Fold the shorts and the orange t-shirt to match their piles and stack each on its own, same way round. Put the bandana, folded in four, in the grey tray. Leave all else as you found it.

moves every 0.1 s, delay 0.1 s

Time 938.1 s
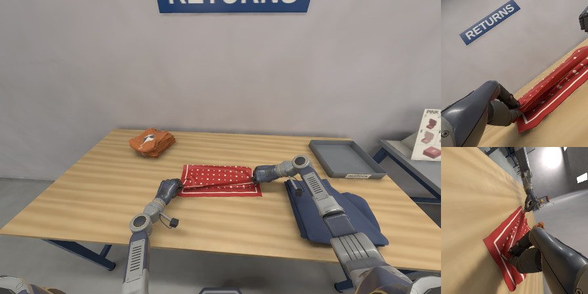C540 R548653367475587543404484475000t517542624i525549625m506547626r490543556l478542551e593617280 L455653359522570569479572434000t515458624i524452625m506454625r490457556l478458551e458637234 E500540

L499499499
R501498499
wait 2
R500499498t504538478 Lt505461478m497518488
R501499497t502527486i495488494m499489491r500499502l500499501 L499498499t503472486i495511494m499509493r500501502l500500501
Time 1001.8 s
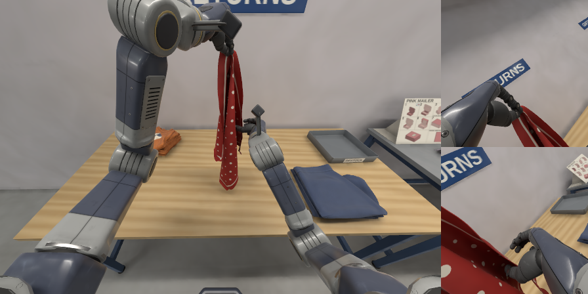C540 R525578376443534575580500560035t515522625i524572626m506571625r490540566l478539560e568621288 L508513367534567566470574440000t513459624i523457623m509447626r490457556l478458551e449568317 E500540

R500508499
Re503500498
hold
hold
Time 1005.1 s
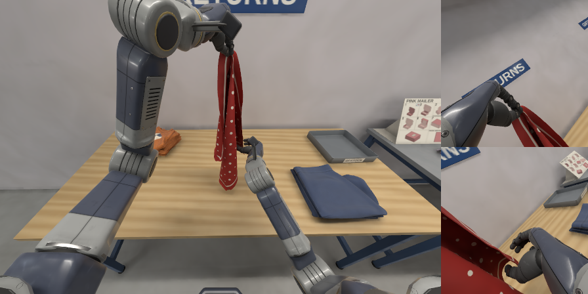C540 R527601375446535577582500557032t515523625i524570626m506570625r490540566l478539560e567632269 L509513367534567566470574440000t513459624i523457623m509447626r490457556l478458551e449568317 E500540

R500499495t500505500i500494500m500495500
R501499495t500504500i500494500m500495500
R501499495t500504500i500494500m500495500
R500499495t499505500i500493500m500495500
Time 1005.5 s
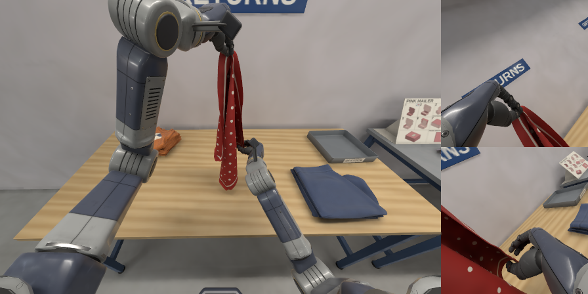C540 R527601374446535577582500557017t516531625i524562626m506563625r490540566l478539560e567633268 L509513367534567566470574440000t513459624i523457623m509447626r490457556l478458551e449568317 E500540

R500500495t499505500i500493500m500495500
R500500496t500505500i500493500m500495500
Rt500505500i500493499m500495500
R500499499t500505500i500493498m500495500
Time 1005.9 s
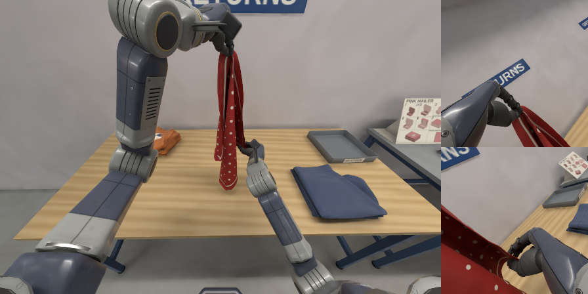C540 R527601372446535577582500557004t515536625i524554626m506557625r490540566l478539560e567633266 L509513367534567566470574440000t513459624i523457623m509447626r490457556l478458551e449568317 E500540

Rt500506500m500495500
Rt500507500m500494500
Rt501508499m500494499
Rt501511496i498496499m499495497
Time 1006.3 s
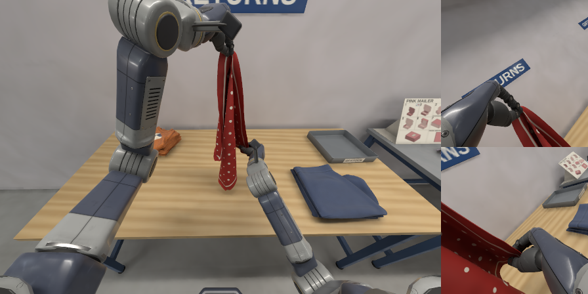C540 R527601372446535577582500557000t514539626i525549625m507552627r490540566l478539560e567633267 L509513367534567566470574440000t513459624i523457623m509447626r490457556l478458551e449568317 E500540

Rt503529489i495487495m498485492r500500497l501500498
Rt506543478i492480490m497479487
Rt507546474i492478488m497477485r500500497l501500497
Rt507546474i492479489r500500497
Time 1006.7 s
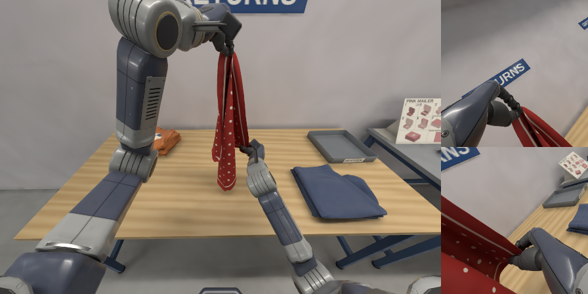C540 R527601372446535577582500557000t514542626i524549625m507551627r490540564l479539558e567633267 L509513367534567566470574440000t513459624i523457623m509447626r490457556l478458551e449568317 E500540

Rr500500497l501500497
Rm497479486r500500497
Rr500500497l500500498
Rl500500498
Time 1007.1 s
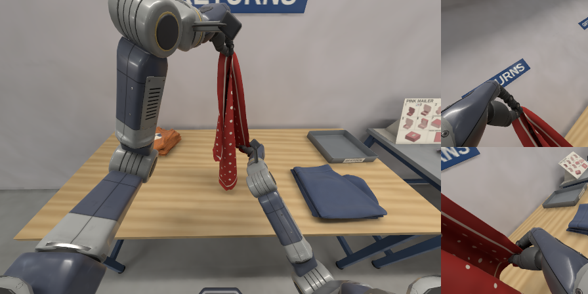C540 R527601372446535577582500557000t515543625i524548625m506549626r490540561l480539555e567633267 L509513367534567566470574440000t513459624i523457623m509447626r490457556l478458551e449568317 E500540

Rr500501497l500501498
Rl500501498
hold
Rr499501499l500501499
hold
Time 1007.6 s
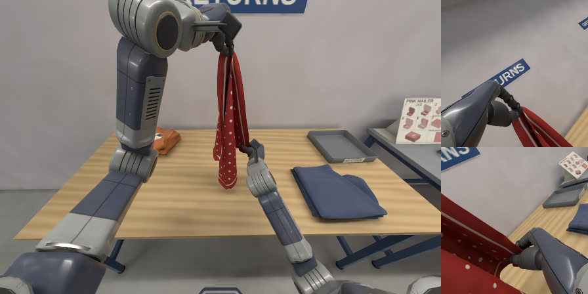C540 R527601372446535577582500557000t515543625i524548625m506549626r491541557l479540552e567633267 L509513367534567566470574440000t513459624i523457623m509447626r490457556l478458551e449568317 E500540

Rr499501499l500501499
Rr500502499
R501498498500499499500
R504495498499498498500 L498500498
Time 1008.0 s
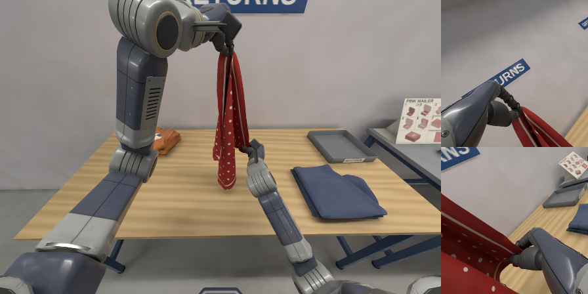C540 R527601372446535577582500557000t515543625i524548625m506549626r490542556l478541551e567633267 L509513367534567566470574440000t513459624i523457623m509447626r490457556l478458551e449568317 E500540

R508491497498496496500 L497500498
R512488497497493495500 L496501499499499501500
R513486496497491494500 L495502499
R513486496496491493500 L494502499499499501500
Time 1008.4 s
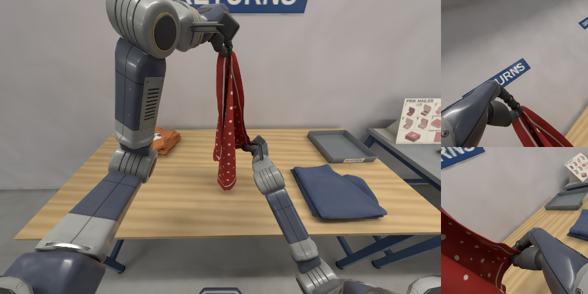C540 R530598371443540572578498562000t515543625i524549625m506549626r490543556l478541551e569632268 L507514367533568566470574439000t513459624i523457623m509447626r490457556l478458551e449569317 E500540

R512486496496492493500 L494502499
R512486496496492493500 L494502499499499500500
R512486496497492492500 L493503499498499500500
R511486496499492491500 L492504498498499500500
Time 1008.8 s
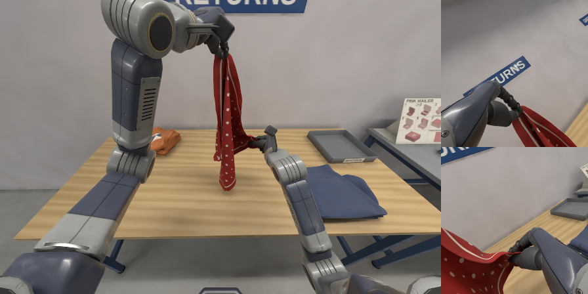C540 R536593370440550562569494572000t515544625i525549625m506549626r490543556l478541551e575628274 L505515367531569565470573438000t513459624i523457623m509447626r490457556l478458551e447569317 E500540

R510486496500493491500 L491504498498499500500
R511486496500494491500e518488510 L491504498498499500500
R511487496500493491500 L491505498498499500500e491503499
R511488496500493490500 L491505498e492503499
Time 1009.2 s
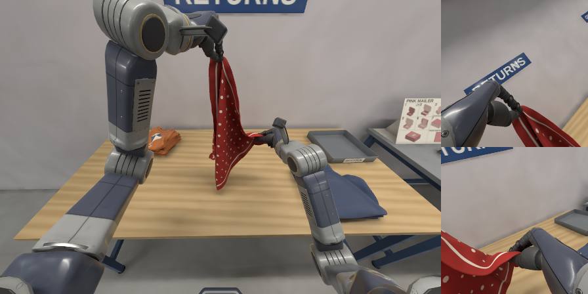C540 R541587368441559555560486579000t515544625i525550626m506549626r490543556l478541551e582624278 L501517367530571564471571435000t513459624i523457623m509447626r490457556l478458551e446570317 E500540

R511488496501494490500 L490505498498499500500
R511488496501494491500 L490506497498499500500
R511487496500494491500 L490506497498499500500
R510487496500493490500 L489507497498499500500
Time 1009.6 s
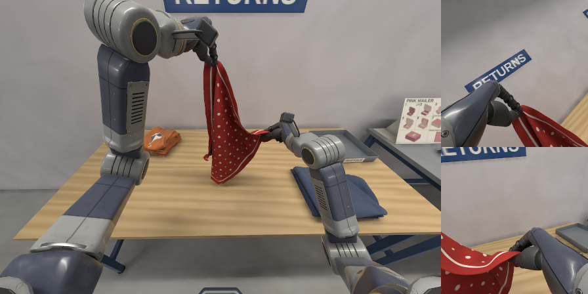C540 R546582367445567550549478584000t515544625i525550626m506549626r490543556l478541551e588619281 L497520366530573562472569433000t513459624i523457623m509447626r490457556l478458551e443571316 E500540

R509486496501493490500 L489508497498499500500
R509486496501494490500 L489508497498499500500
R508486496500494491500 L488508497498499500500
R507486496500493491500 L488508497498499500500
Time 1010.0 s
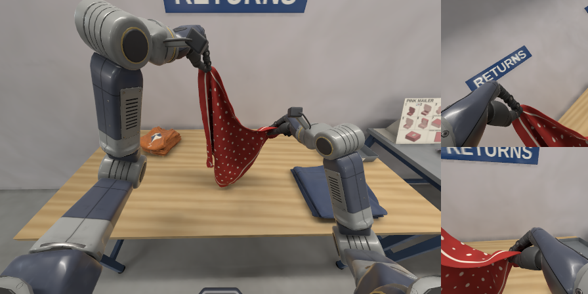C540 R550577365451574545536471588000t515544625i525550626m506549625r490543556l478541551e594612284 L493523366529574560473567431000t513459624i523457623m509447626r490457556l478458551e440574316 E500540

R506485497501493490500 L488508497498499500500
R506484497501494490500 L488508497498499500500
R505483496502495490500 L488509497498498500500
R503483496504496491500 L488510497497497500500
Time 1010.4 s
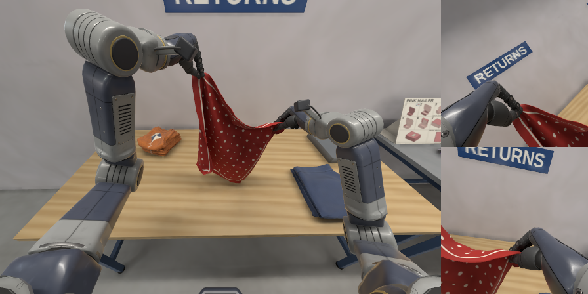C540 R554571364458581541523466591000t515545625i525550626m506549625r490543556l478541551e599605287 L488527365528576559474565428000t513459624i523457623m509447626r490457556l478458551e437577315 E500540

R503482496505496491500 L487510496497497500500
R503481495505496490500e511484502 L487511496498498500500
R504481495505496490500 L487512496498498500500
R503480496506496491500 L487513496497497500500
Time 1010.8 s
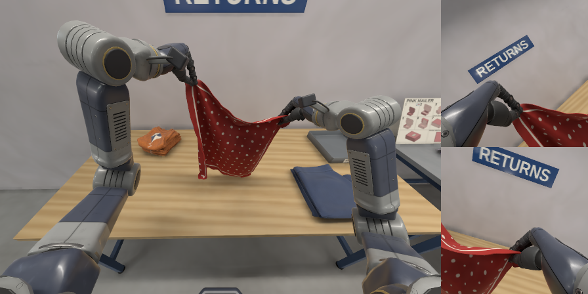C540 R556564363467584544512458590000t515544625i525550626m506549625r490543556l478541551e603598289 L483533364526578557477562425000t513459624i523457623m509447626r490457556l478458551e435581313 E500540

R502479496506496491500 L486514497497497500500
R502478496505496490500 L485514496498497500500
R502477496505496490500 L485514496498497500500
R501477496505496491500 L485515496497497500500
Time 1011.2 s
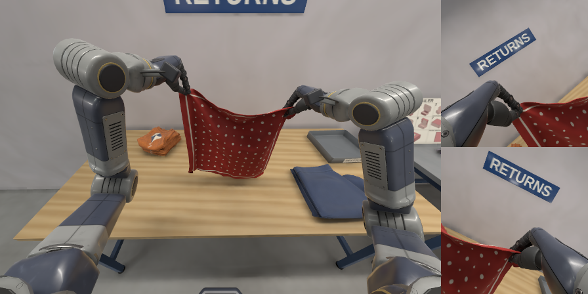C540 R558555362476584549499450586000t515545625i525550626m506549625r490543556l478541551e606591291 L477539363523580555481559422000t513459624i523457623m509447626r490457556l478458551e432586311 E500540

R500480496505496492500 L487513496497498500500
R500484497504497493500 L490510496498499500500
R500489497 L494506497499499501500
R499495498501500498500
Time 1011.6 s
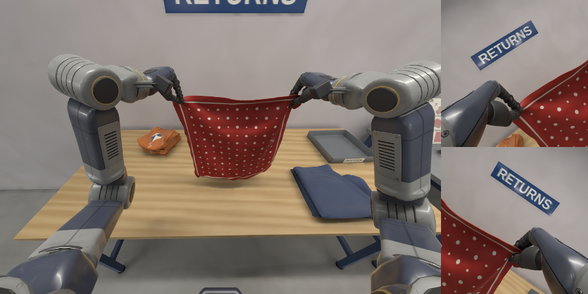C540 R559547361484583553488445582000t515545625i525550626m506549625r490543556l478541551e608584292 L471545361522582553483556419000t513459624i523457623m509447626r490457556l478458551e429590309 E500540

L499500499
hold
hold
R500499498
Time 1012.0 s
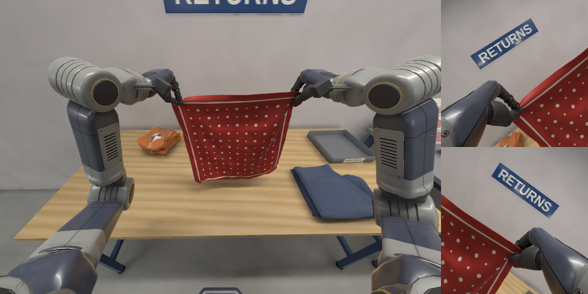C540 R559546361485583554487444582000t515545625i525550626m506548625r490543556l478541551e608583293 L471546361521583552483556419000t513459624i523457623m509447626r490457556l478458551e429591308 E500540

hold
hold
hold
hold
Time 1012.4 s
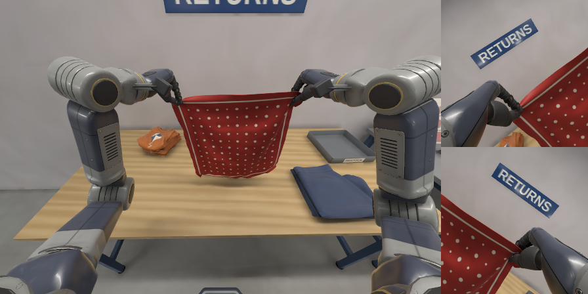C540 R559546361485583554487444582000t515545625i525550626m506548625r490543556l478541551e608583293 L471546361521583552483556419000t513459624i523457623m509447626r490457556l478458551e429591309 E500540

hold
L500500499
hold
L500499498
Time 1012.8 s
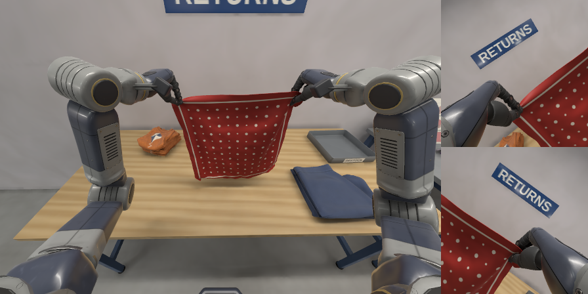C540 R559546361485583554487444582000t515545625i525550626m506548625r490543556l478541551e608583293 L471546361521583552483556419000t513459624i523457623m509447626r490457556l478458551e429591309 E500540

L500499498
hold
hold
hold
